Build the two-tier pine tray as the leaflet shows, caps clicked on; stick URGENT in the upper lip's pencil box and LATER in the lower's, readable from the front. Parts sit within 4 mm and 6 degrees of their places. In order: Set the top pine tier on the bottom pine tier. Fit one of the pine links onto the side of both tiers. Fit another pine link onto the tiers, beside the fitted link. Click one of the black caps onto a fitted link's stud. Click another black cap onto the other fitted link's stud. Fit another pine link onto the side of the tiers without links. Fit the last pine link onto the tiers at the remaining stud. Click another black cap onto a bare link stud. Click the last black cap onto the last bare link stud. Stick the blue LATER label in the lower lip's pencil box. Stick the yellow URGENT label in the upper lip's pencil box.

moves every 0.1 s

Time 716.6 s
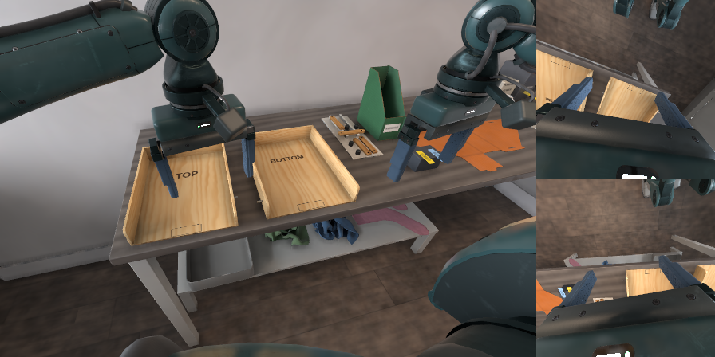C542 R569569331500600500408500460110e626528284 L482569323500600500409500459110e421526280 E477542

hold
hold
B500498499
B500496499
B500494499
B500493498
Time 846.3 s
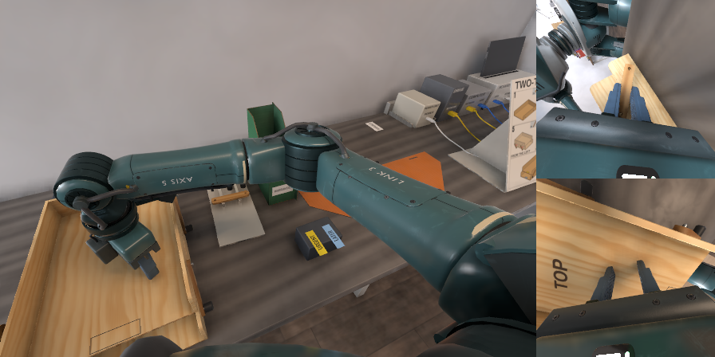C542 R447610308500600500580500441040e520557323 L407611272588545483474575561018e377566211 E477542

hold
L501501500
L503501500
L503501501
L503502501
L504501502
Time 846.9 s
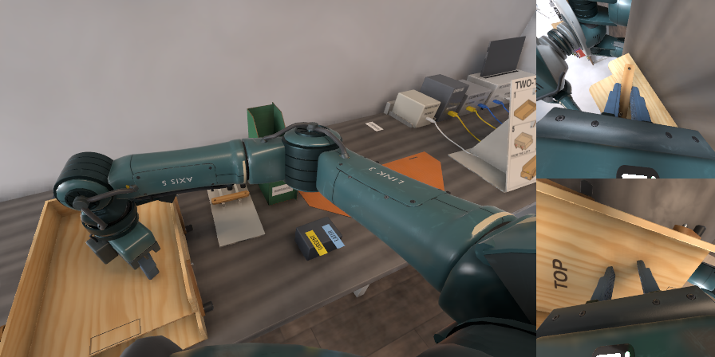C542 R447610308500600500580500441040e520557323 L409612272588545482474575561018e377567211 E477542

L504500502
L503500502
hold
hold
hold
L501501501
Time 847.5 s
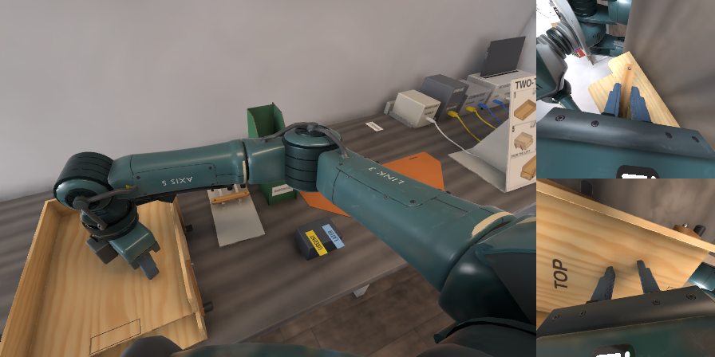C542 R447610308500600500580500441040e520557323 L410612272588545482474575561018e377567211 E477542

L503501502
L504500502
L504500502
hold
hold
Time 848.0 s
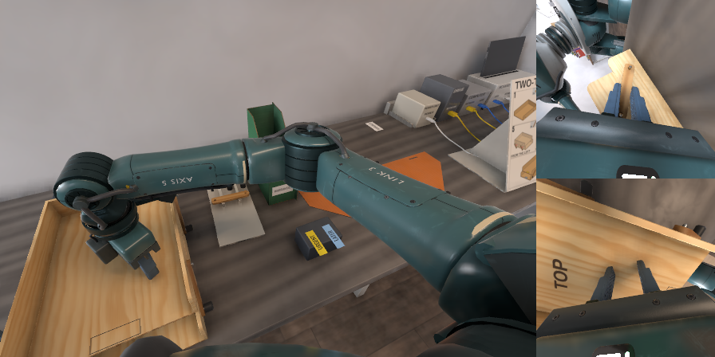C542 R447610308500600500580500441040e520557323 L412612273588545482474575561018e377567212 E477542

hold
R500506500 L499501501500500500505
L499501501500500500510
R500505500 L499500500
R500504500
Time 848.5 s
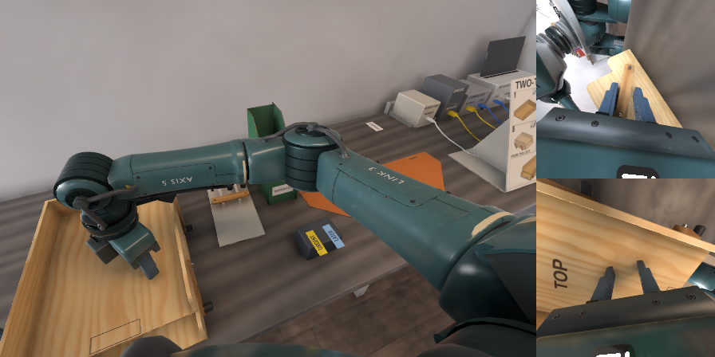C542 R447610308500600500580500441040e520557323 L412612273588545482474575561028e377567212 E477542

hold
hold
R500501500 L496500498
R500498500 L491499497501500500500
R500492500 L482492500507501502500
R500484500 L475483505515501504500
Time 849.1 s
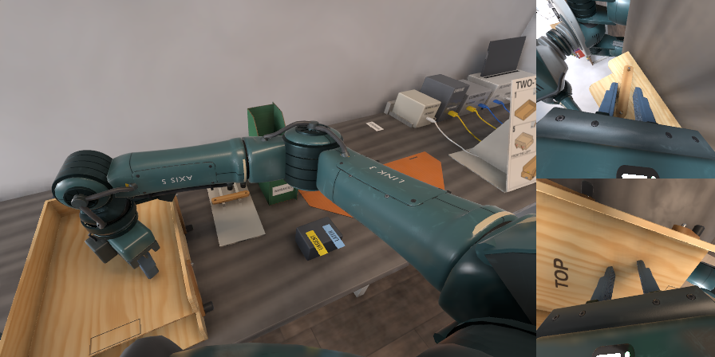C542 R447609307500600500580500441040e520556323 L409611272587545483474574562028e377566210 E477542

R503474501 L477472510521502506500
R508466504 L485465513525504507504
R519462512 L495463514528505509500e495479486
R532464519 L502464515529505511509
R543481525 L509468518528506512500
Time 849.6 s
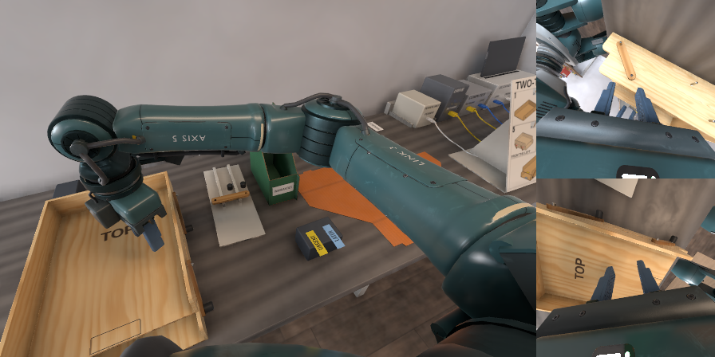C542 R455591312500600500580500441040e528548328 L401592279578563504471529591040e374556204 E477542

R551500529 L514473522528508514508
R553514529 L517480525527509515500
R553518527 L519485527527509517508
R555510520 L520489527526510518500
R557497512 L520492528525511520508
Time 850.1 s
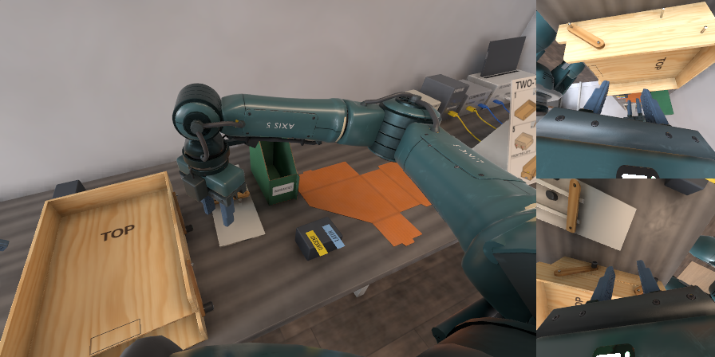C542 R484595326499600500580501441040e558550332 L410581293559576529489473595056e374554204 E477542

R554481500 L521495528524511521500
R549468489 L521496527522511522508e500502518
R542459483 L520497526520512524500
R538455479 L520498527519512525508
R534452477e531455487 L520499528518512526500
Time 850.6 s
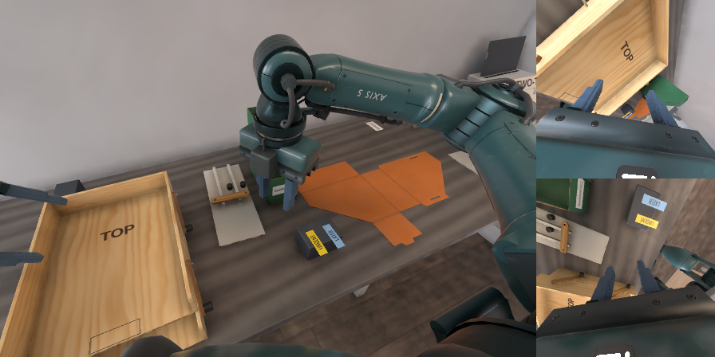C542 R510577321499600501580501441040e582543328 L422579308533580550530441575080e374556215 E477542

R531451475e529452485 L521499528516512527508
R527453475e524463484 L521500527514511528500
R522460479e516472486 L521501528512510529508
R512476487 L522501529511510529500
R503491495 L524501530509510529508
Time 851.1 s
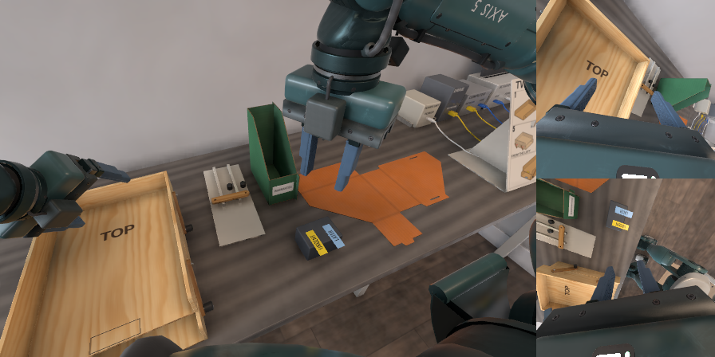C542 R523557310500600501580501441040e594524321 L432579323506576565570451552096e380559238 E477542

R500499500 L525502531507509529500
R500500501499500500500 L526503532505508529506
L529504533504507528500
L532506535503506525500
L538512539501503515500
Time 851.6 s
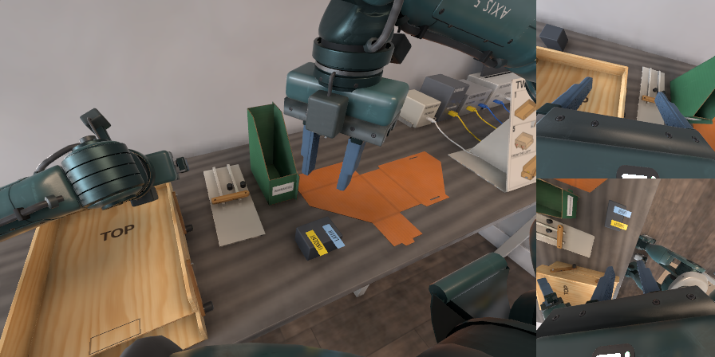C542 R524556310500600500581500441040e594524321 L450581342476563574594496534110e398556265 E477542

L544519541501501505500
L546528539
L544536536500500499500
L537542530
L528544522
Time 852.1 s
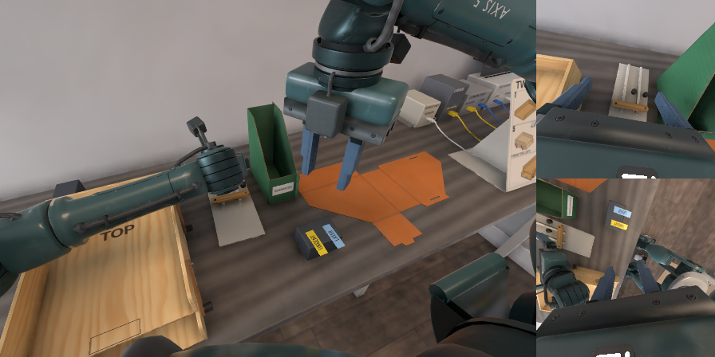C542 R524556310500600500580500441040e594524321 L471594361473561574594502533110e425562280 E477542

L517541513
L508535506
L502522502
hold
L500502500
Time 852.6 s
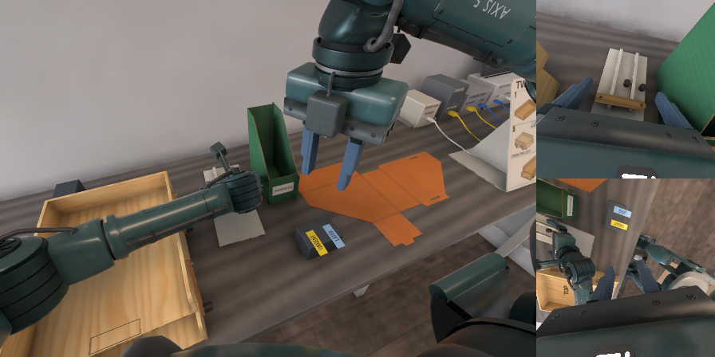C542 R524556310500600500581500441040e594524321 L478611367473561574594501533110e433568280 E477542

L500501500
L500501500
L500507498
L500513497501500499500
L500514498
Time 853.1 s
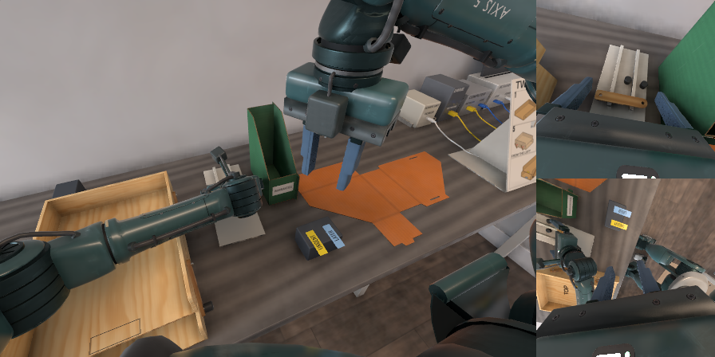C542 R524556310500600500581500441040e594524321 L478614366474561575594500533110e433570280 E477542

L500511500
L501510500
L500510500
hold
hold
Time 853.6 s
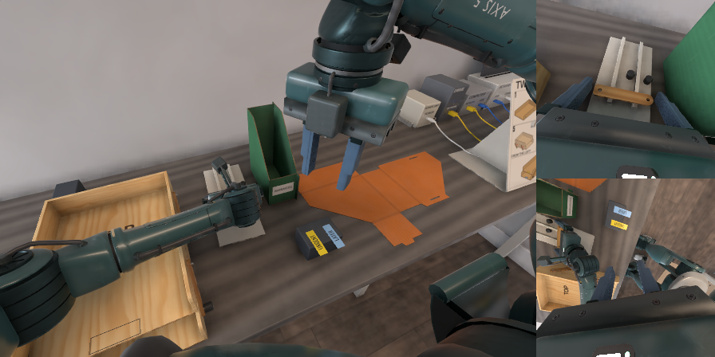C542 R524556310500600500580500441040e594524321 L478619366474561575594500533110e434572279 E477542

L500500500
L500500500500500500460
L500500500500500500460
L500500500500500500460
L500500500500500500490
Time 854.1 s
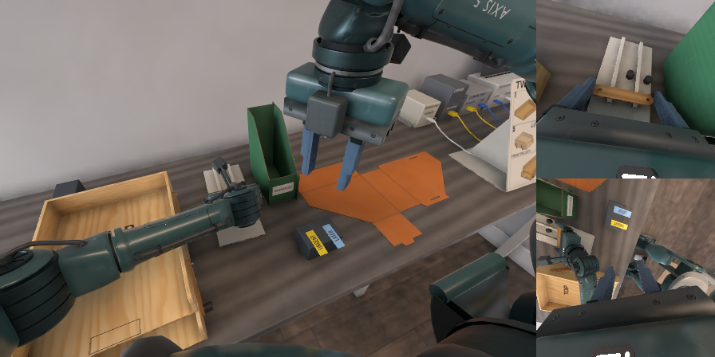C542 R524556310500600500581500441040e594524321 L478619366474561575594500533101e434572279 E477542

L500497500500500500490
L500490500500500500490
L500485500
L500484500
L500488500
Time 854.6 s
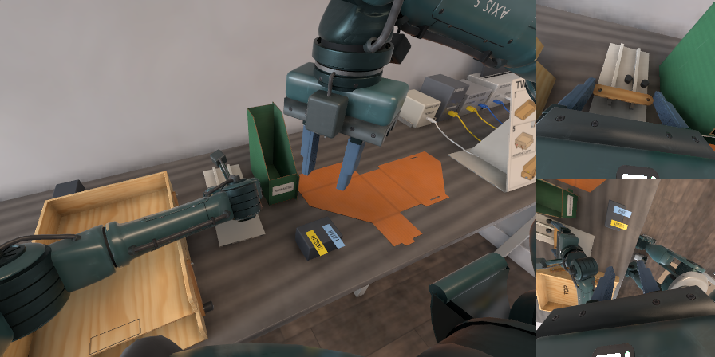C542 R524556310500600500581500441040e594524321 L478614366474561575594500533101e433570279 E477542

L500494500
hold
hold
L496482498
L491464495
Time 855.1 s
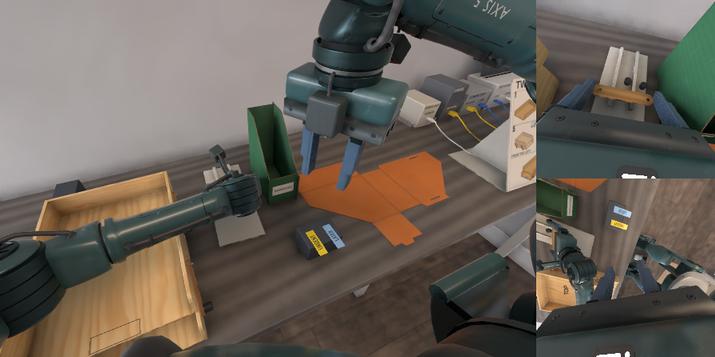C542 R524556310500600500581500441040e594524321 L477609365474561575594500533101e431568280 E477542

L481453489500500498500
L472451484501498495500
L465454482502496489500
R497501500 L460462481503495484500
R484508500 L455472482504493481500
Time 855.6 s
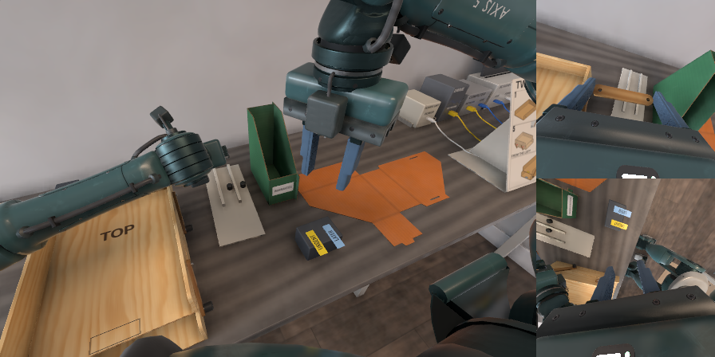C542 R523556310500600500581500441040e593524321 L462585357480562576592484537101e411560274 E477542

R469516499 L453481483503492479500
R456522499 L451487484503492477500
R447526500 L451490485503492476500
R441526500 L452494486501492476500
R440524500 L453497487500492475500
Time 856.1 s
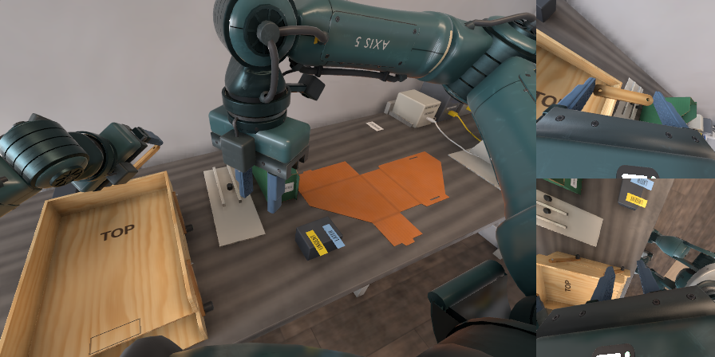C542 R502566310501600499581499441040e569526330 L438577349495563578572449547101e389564252 E477542

R439522500 L453498487500491475500
R439522500 L453499487499491475500
R440525500 L453500488498491475500
R442530500 L452501487497491475500
R448536499501500501500 L452502486496492476500
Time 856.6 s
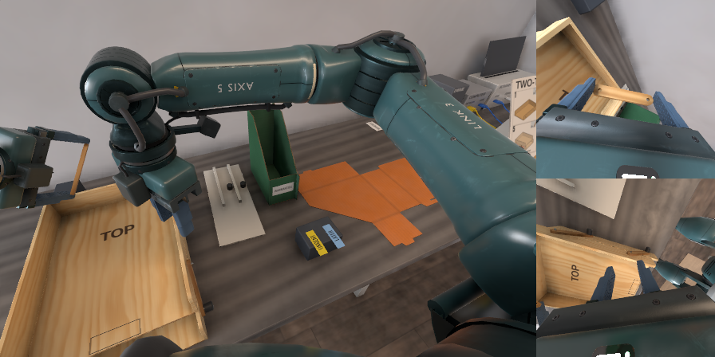C542 R466582309501600499580499441040e537531330 L409577341514562577527423558101e379565230 E477542

R454541498 L453503484496492477500
R463542499 L453506481495492477500
R473540499 L454509477494493478500e494494474
R483534500 L458513471494494480500
R491528500 L464519465494494481500
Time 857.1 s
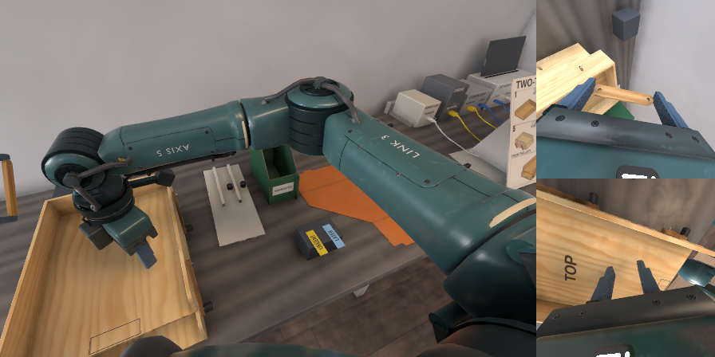C542 R448601308500600499580499441040e520542325 L385580330528560575489425565101e376563214 E477542

R497520501 L483527459495495485500
R499514501 L500535455497497490500
R500510500 L514540462498499495500
R500510500 L520542475499500498500
R500508500 L520536494
